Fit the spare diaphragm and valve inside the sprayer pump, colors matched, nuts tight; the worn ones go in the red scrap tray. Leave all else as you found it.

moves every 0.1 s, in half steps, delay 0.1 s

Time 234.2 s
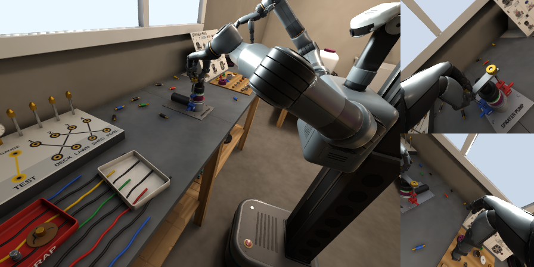C534 R555538521500600500405500531096t517487622i529606623m506607625r482607621e649540526 L503568453490599509574513434000t523459619i524448621m506439624r486457556e539527341

R497498492 L490498484502522499500t502462474i498519490m500527485e504502482
R494496489 L489498481501530502500i498520490
L485498482501532502500t503462474i498521489
L485498482500532500500i498524488m500527485
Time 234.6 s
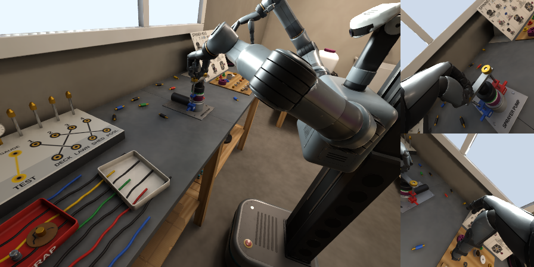C534 R555538521500600500405500531096t517487622i529606623m506607625r482607621e648541527 L503568453492599511558514419000t523454619i524445623m506443623r486457556e539528338

L488498479500520500500t502464475i498526487
L487498481m500525485
Li498528486m500526485
R499498492 Lt502464473m500526484
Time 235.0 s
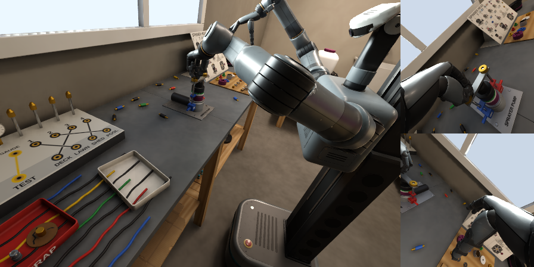C534 R555538521500600500405500531096t517487622i529606623m506607625r482607621e648541527 L503568453494599512549514414000t524453619i524445624m506444624r486457556e539529337

Li498529485m500527484
Lt502463472m500527483
Lt502464475m500526484
Lt499474485i498519491m500517489r500501502
Lt495501500i500499498m500499497r500503506
Lt493522504i501486500m500486500r500501506
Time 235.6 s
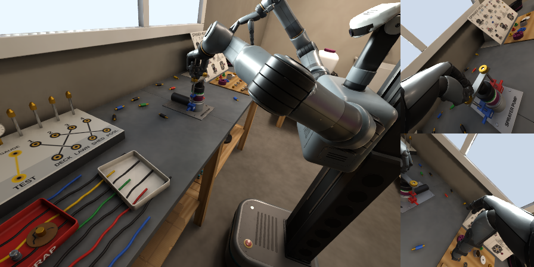C534 R555538521500600500405500531096t517487622i529606623m506607625r482607621e648541527 L503568453494599513550514414000t524454620i524443625m506443624r487458558e539529337

Lt492526504i501486500m500485500r500502507
Lt489532504m500485501r500501506
R498498494 L490504484t487534504m500495501
Lt485532502i500498500r500500502
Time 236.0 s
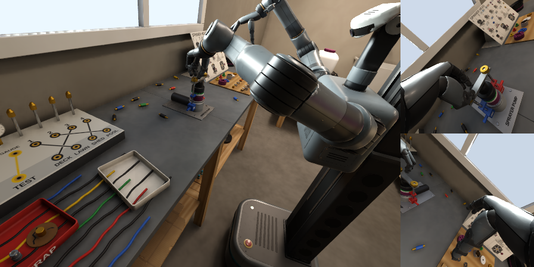C534 R555538520500600500405500531096t517487622i529606623m506607625r482607621e648541527 L502567451493599512551514415032t519477623i526430625m506427625r487460566e539529336

R497500499 L493506498t493512500m500502500
L499500504500494500500t501495501
R506500506 L506498506500484500500t505489501
L506498504500476500500t505489501
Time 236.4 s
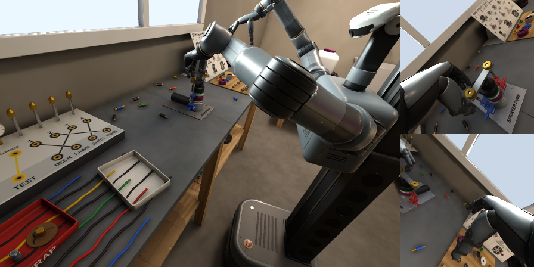C534 R554538520500600500405500531096t517487622i529606623m506607625r482607621e648541526 L501568451493599512556514418039t514484624i526429625m506429625r487460567e539529336

L501500502498468501500
L500500500498464501500t501497500
R499500498 L499500498500464500500e504482518
L501500497500464500500
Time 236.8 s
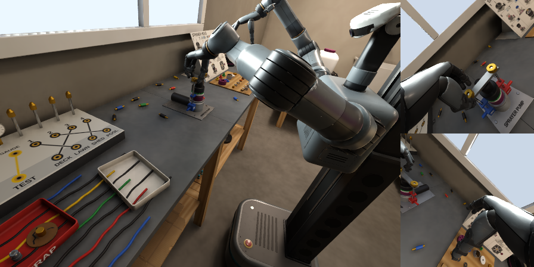C534 R555538520500600500405500531096t517487622i529606623m506607625r482607621e649540526 L501568451490599509574513435033t517478624i526429625m506429625r487460567e540526340

R499498498 L501500497500462500500
R497500499 L499500498500462500500
L498500501498464501500
L500500500498464501500
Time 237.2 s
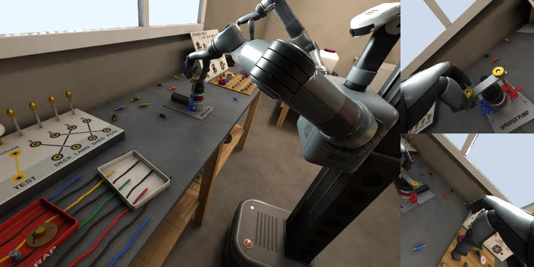C534 R555538520500600500405500531096t517487622i529606623m506607625r482607621e648541526 L501568451488599506590513458032t517477624i526429625m506429625r487460567e540524346

L502500499498464501500
L502500499500464500500e507484538
L500500500500464500500
L500500500498464501500
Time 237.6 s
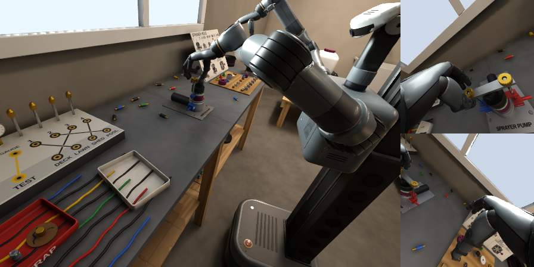C534 R555538520500600500405500531096t517487622i529606623m506607625r482607621e648541526 L501568451487599503598513484032t517477624i526429625m506429625r487460567e541521353

L501500502498464501500
L501500502500468500500
L500500500500476500500
L499500498500486500500
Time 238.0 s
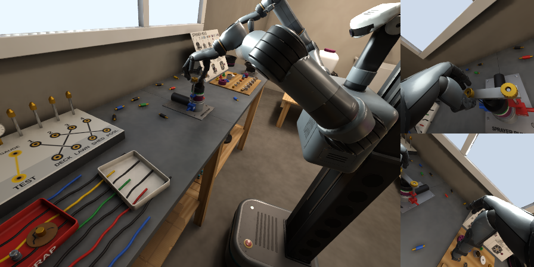C534 R555538520500600500405500531096t517487622i529606623m506607625r482607621e648541526 L501568451487599499599513508032t517477624i526429625m506429625r487460567e542520361

hold
hold
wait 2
L500500500499502503500
L497500499
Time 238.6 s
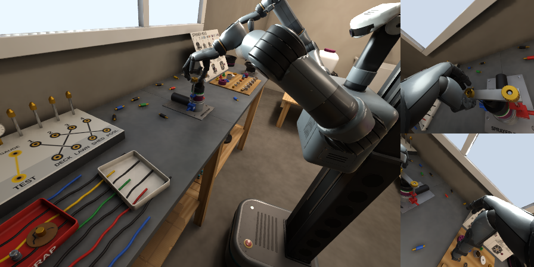C534 R555538520500600500405500531096t517487622i529606623m506607625r482607621e648541526 L501568451487599499599513510032t517477624i526429625m506429625r487460567e542520362

hold
hold
hold
Lt500494500i500505500m500505500
hold
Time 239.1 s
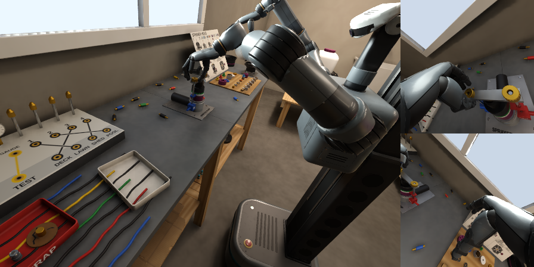C534 R555538520500600500405500531096t517487622i529606623m506607625r482607621e648541526 L501568450486599498599514509032t517477624i526429625m506429625r487460567e542520362

Lt500499500i500505500m500505500
Li499505500m500505500
Li500505500m500505500
Li499505500m500505500
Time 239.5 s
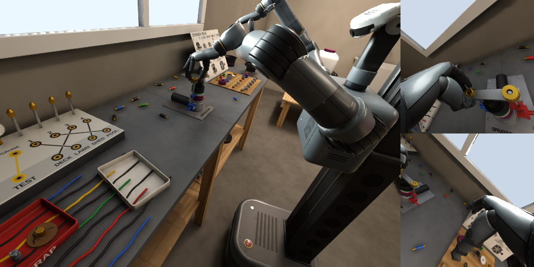C534 R555538520500600500405500531096t517487622i529606623m506607625r482607621e648541526 L501568450486599498599514509024t517476624i525436625m506436625r487460567e542520362

Li499506500m500505500
Li499506500m500505500
Lt501488497i500505498m500504498r500500499
Lt503467489i499515494m500513493r500500497
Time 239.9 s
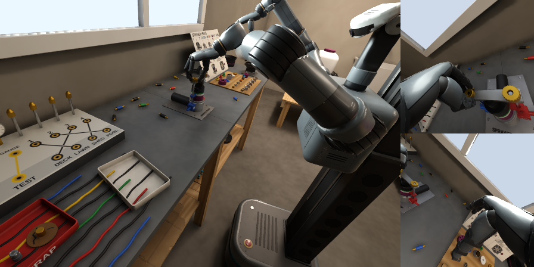C534 R555538520500600500405500531096t517487622i529606623m506607625r482607621e648541526 L501568450486599498599514509020t517476624i525440625m506440625r487460567e542520362

Lt507450475i498523488m500521487
Lt508447469i498527486m500524485r500500497
Lt509448469i498529485m500526484r500500497
Lt509450472i498527486m500525485r500500497
Lt510451472r500500497
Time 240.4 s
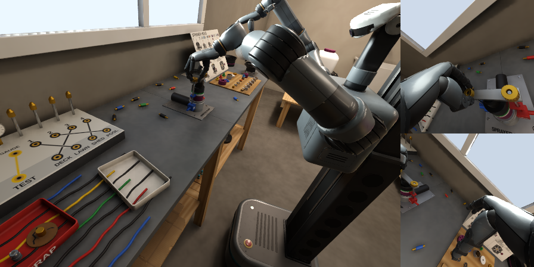C534 R555538520500600500405500531096t517487622i529606623m506607625r482607621e648541526 L501568451486599498599514509016t515472623i525441625m506440624r487460562e542520362

Lt511449469i498528485m500526484r500500497
hold
L499498498500508500500r500499497
L499498496500524500500
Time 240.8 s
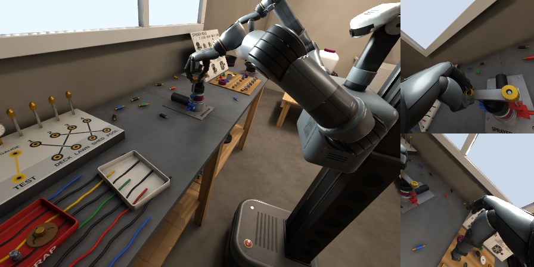C534 R555538520500600500405500531096t517487622i529606623m506607625r482607621e648541526 L501568451486599498599514506016t515472623i525440625m506440624r487460559e542520361

L499498496500534500500e496500459
L499498496501538502500i498529485r500499499
L499498498501538502500
L498498501500538500500
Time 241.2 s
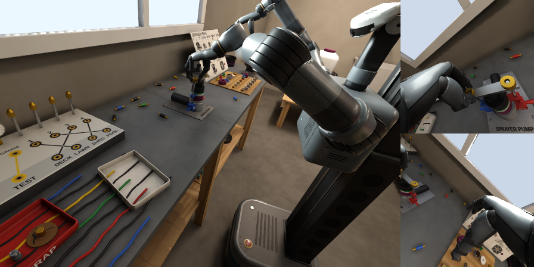C534 R555538520500600500405500531096t517487622i529606623m506607625r482607621e648540526 L501568450486599502597514481015t521472623i525439625m506442624r487458557e541521352

L498498501500538500500
L500498500503540501500t502449470i497531484m500522486r500499500
L501498502503534501500
L501498502500524500500e502502482
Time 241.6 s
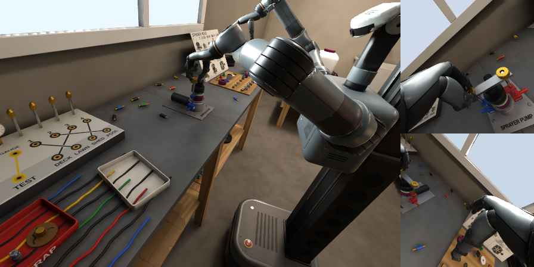C534 R554538520500600500405500531096t517487622i529606623m506607625r482607621e648540526 L501568450487599506589514456014t525471623i525439625m506444623r486458557e540524344

L501498502500516500500t498450470m500521487
L501498502500514500500
L501498502500514500500
L500500500500500500500
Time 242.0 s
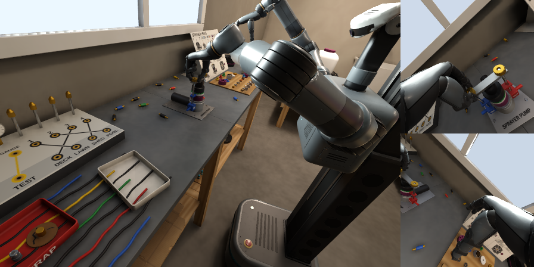C534 R555538520500600500405500531096t517487622i529606623m506607625r482607621e648541526 L501568450488599507584514447014t524471623i525439625m506444624r486457557e540525342

Lt497450470
hold
hold
hold
Lt499453475i498529486m500520488
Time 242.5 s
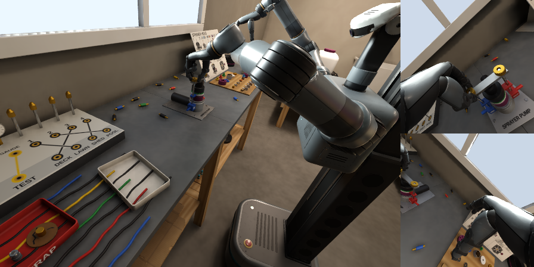C534 R555538520500600500405500531096t517487622i529606623m506607625r482607621e648541526 L501568450488599506586514450015t523472623i525439625m506444624r486457557e540524343

L500498500t496477492i499514495m500509495
Lt500501500i500499500m500499500
hold
Lt500501500i500499500m500498500
Lt499501500i500499500m500498500
Lt499503500i500497500m500496500
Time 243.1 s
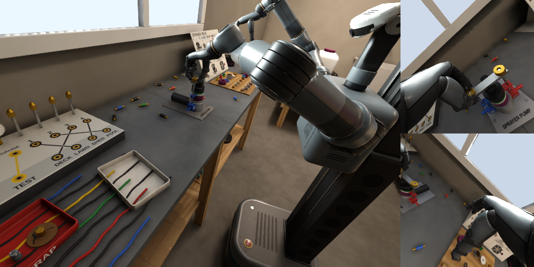C534 R555538520500600500405500531096t517487622i529606623m506607625r482607621e648541526 L501568450488599507585514449020t524475624i525436626m506441624r486457557e540524343

L500500500500498500500t496507500i501490499m500487500r500502504
L500500500500492500500t494506500i501492499m500486500r500502506
L500500500500486500500t495501500i500495499m500492500r500502507
L500500500500480500500t497498500r500501506
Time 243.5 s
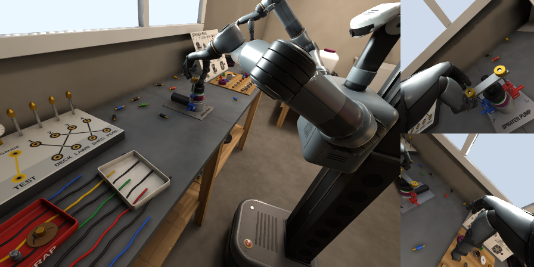C534 R555538520500600500405500531096t517487622i529606623m506607625r482607621e648541526 L501568450488599506588514454036t519480624i526428625m506428624r487459562e540524344

L501500502500474500500i500501500
L503500501500470500500
L502500499500468500500t499499500r500500501
L500498500500466500500e506486536
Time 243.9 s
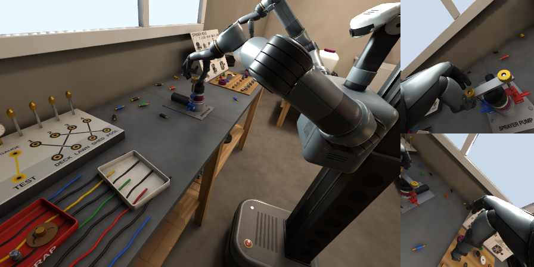C534 R555538520500600500405500531096t517487622i529606623m506607625r482607621e648541526 L501568450487599504596513474033t517478624i526429625m506428624r487460566e540523350

L501498502500466500500
L503500501498468501500
L500500500498470501500
L500500500500474500500
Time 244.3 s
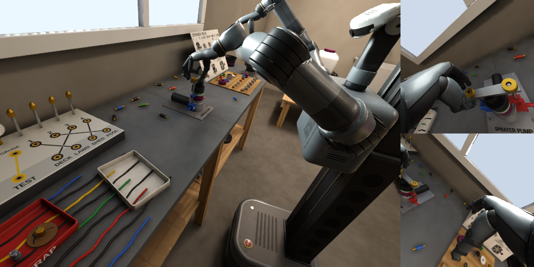C534 R555538520500600500405500531096t517487622i529606623m506607625r482607621e648541526 L501567450486599500599514498033t517478624i526429625m506428624r487460566e541520358

L500500500501478502500
hold
L500500500500496500500
hold
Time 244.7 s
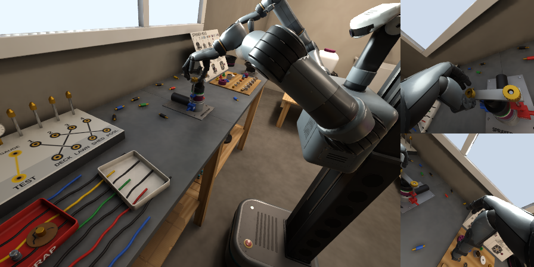C534 R555538520500600500405500531096t517487622i529606623m506607625r482607621e648541526 L501568450486599499599514509033t517478624i526429625m506428624r487460566e542520361

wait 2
Lt500495500i500505500m500504500
L503500501500498500500
Li500505500m500504500
Lt500501500i500505500m500504500
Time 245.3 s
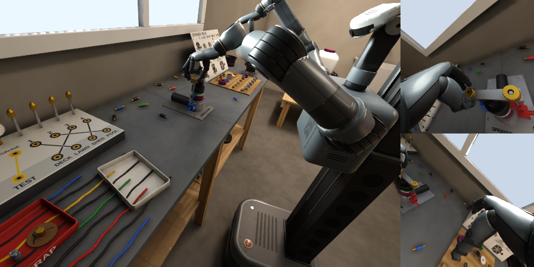C534 R555538520500600500405500531096t517487622i529606623m506607625r482607621e648541526 L501568450486599499599514510026t517475624i525433625m506432624r487460566e542520361

Li500505500m500504500
Li500505500m500504500
Li500501500m500504500
Lm500504500
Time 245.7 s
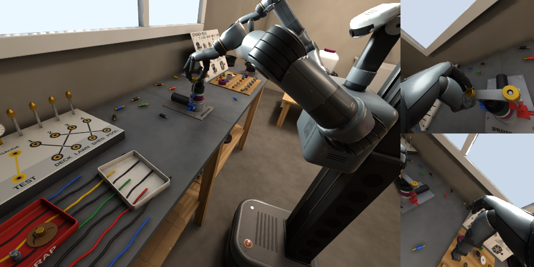C534 R555538520500600500405500531096t517487622i529606623m506607625r482607621e648541526 L501568450486599499599514510023t517476624i525437625m506436624r487460566e542520361

Li500499500m500504501
Lt500498500i500501500m500499500
Lt502482496i499509498m500507497r500500499
Lt503471491i499515495m500512494r500500497
Lt503471489i499515494m500513493
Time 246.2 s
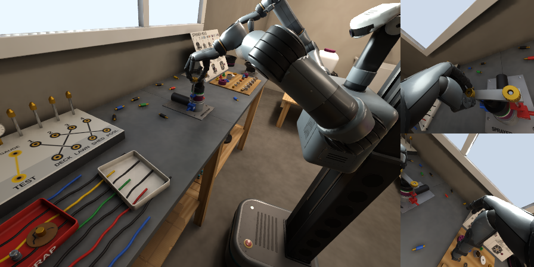C534 R555538520500600500405500531096t517487622i529606623m506607625r482607621e648541526 L501568450486599499599514510019t517474624i525438625m506439624r487460566e542520361

Lt504467487i499518493m500514493r500500497
L498498501500502500500t505461481i498522490m500518490r500500497
L498498501500516500500t506457478i498524489m500520489r500500497
L500498500500530500500t507453473i498527487m500522487r500500497e497498467
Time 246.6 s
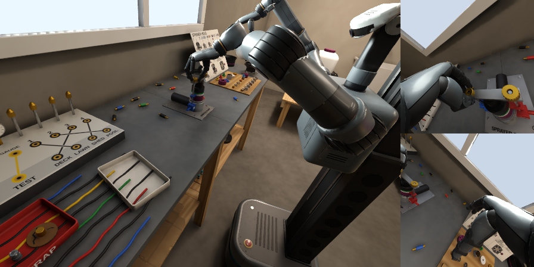C534 R555538520500600500405500531096t517487622i529606623m506607625r482607621e648541526 L501568450486599499599514505016t518472623i525438625m506440624r487460561e541521360

L500498500500538500500t506451471i498528486m500523486r500500497
L498498501500540500500
L499498503500538500500r500499498
L499498504501538502500
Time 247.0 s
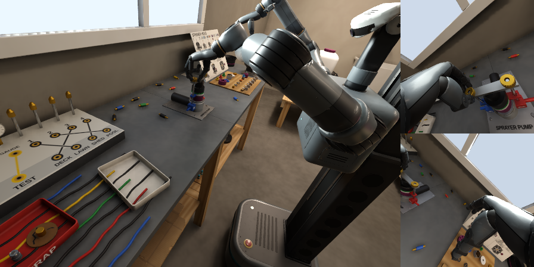C534 R555537520500600500405500531096t517487622i529606623m506607625r482607621e648541526 L501568450487599502597513479015t518471623i525437625m506442623r487460558e540522351

L499498504501540502500
L499498504502540499500t505453472i497530485m500521488r500499499
L499500503500488500500
hold
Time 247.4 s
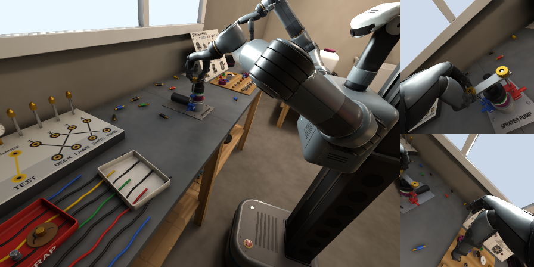C534 R554537519500600500405500531096t517487622i529606623m506607625r482607621e648541526 L501568449488599505593513466015t521470623i525437625m506443623r487458557e540524347

hold
hold
Lt503453472m500520487r500499499
R498500501 L499502503500506500500
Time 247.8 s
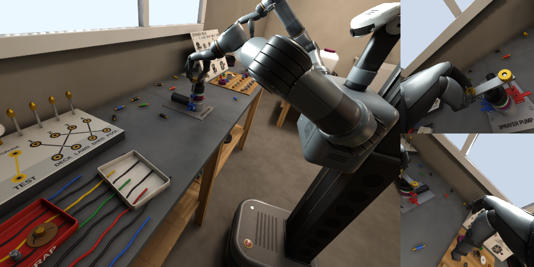C534 R555537520500600500405500531096t517487622i529606623m506607625r482607621e648541526 L501568449487599503595513471015t520471623i525437625m506442624r487458557e540523349

L499502503500512500500
L499500503500518500500
L499500503502520499500
L499500503502518499500e502500482
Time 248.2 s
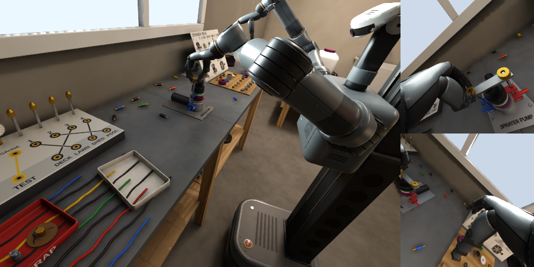C534 R555537520500600500405500531096t517487622i529606623m506607625r482607621e648541526 L501568449487599504592513462015t521471623i525437625m506443623r486457556e540524346

L501500504500516500500t501453472i497531485m500519488
L501500502500500500500
hold
hold
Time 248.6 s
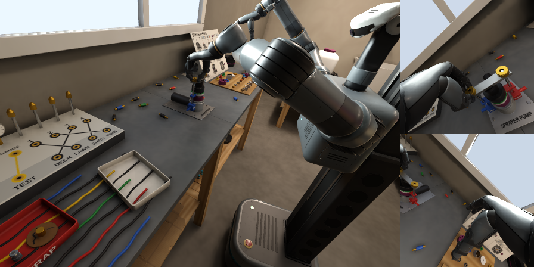C534 R554537520500600500405500531096t517487622i529606623m506607625r482607621e648541526 L500568449487599505591513461000t507459618i525437625m506451619r486457556e540524345

Lt516461476i497533485m500515492
L514502504t513472482m500521489
Lt512474484m500523488
Lt511480488i498519490m500519490r500500501
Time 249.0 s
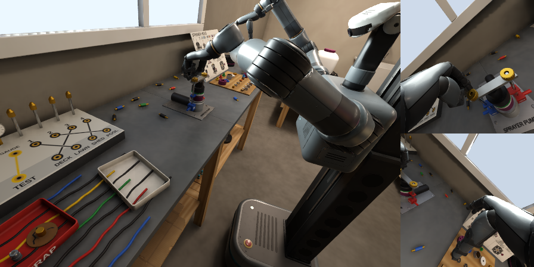C534 R554538520500600500405500531096t517487622i529606623m506607625r482607621e648541527 L499568449487599505591514461000t511448615i524445624m506443623r486457556e540524346

L517498500t506504502i500499499m500499498r500501505
L516496503t503533508i502477501m500479501r500504507
L516492503t501543507i502475501m500474501r500502507
L514480504t502551507i503472501m500477502r500501506
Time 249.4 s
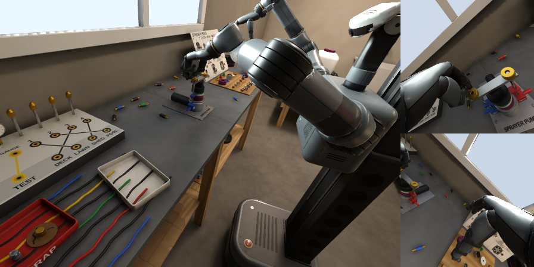C534 R554538520500600500405500531096t517487622i529606623m506607625r482607621e648541526 L499566449487599505591514461016t511459619i526428625m506426624r487460563e540523345

L513472506t505548502i501486500m500489500
L504452499t506518500i501494500m500496500
L504438486499500498500t503498500r500500501
L512432468498502494500t501490501
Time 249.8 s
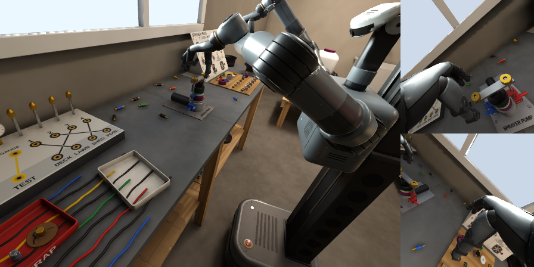C534 R555538520500600500405500531096t517487622i529606623m506607625r482607621e648541526 L501557449488599505591513460069t517500623i527414625m506415625r487460566e542521345

L524432454495506491500i500501500
R499500498 L530438445494506489500t500496500
L529448443494506487500e524480460
R500500500 L524458452494506489500
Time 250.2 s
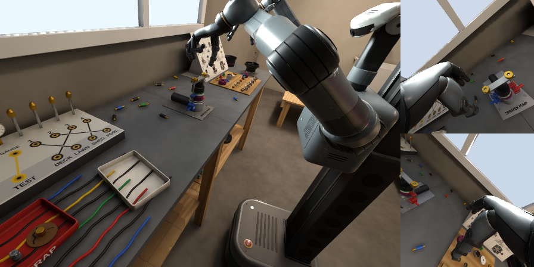C534 R554538520500600500405500531096t517487622i529606623m506607625r482607621e648541527 L507544437496600502590504456061t517492623i527415625m506415625r487460567e546517337

L519468464495504493500
L514480478498502494500
hold
L500498500
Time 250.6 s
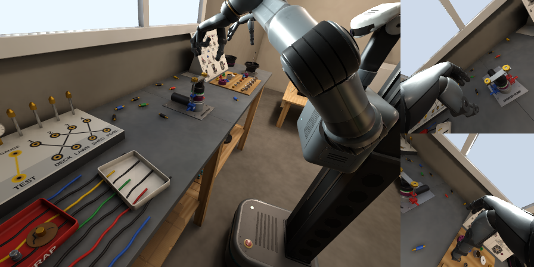C534 R554537520500600500405500531096t517487622i529606623m506607625r482607621e648541527 L510539432500600500589500454060t517492623i527415625m506415625r487460567e548515333

L498500501
hold
hold
hold
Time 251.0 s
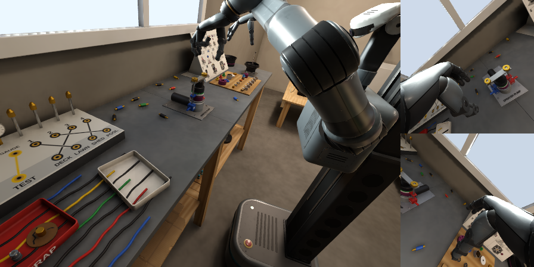C534 R554538520500600500405500531096t517487622i529606623m506607625r482607621e648541527 L510539432500600500589500454060t517492623i527415625m506415625r487460567e548515333

hold
hold
hold
hold
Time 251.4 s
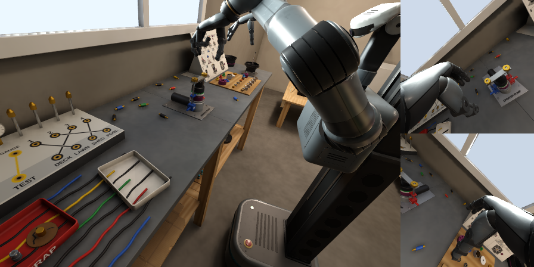C534 R554538520500600500405500531096t517487622i529606623m506607625r482607621e648541527 L510539432500600500589500454060t517492623i527415625m506415625r487460567e548515333

hold
hold
hold
hold
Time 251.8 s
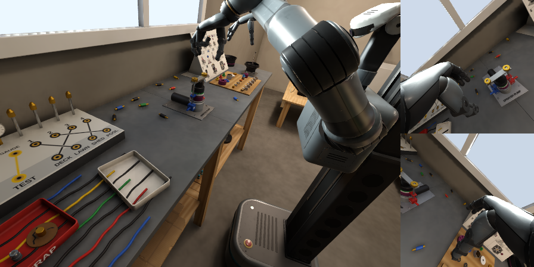C534 R554538520500600500405500531096t517487622i529606623m506607625r482607621e648541527 L510539432500600500589500454060t517492623i527415625m506415625r487460567e548515333

done
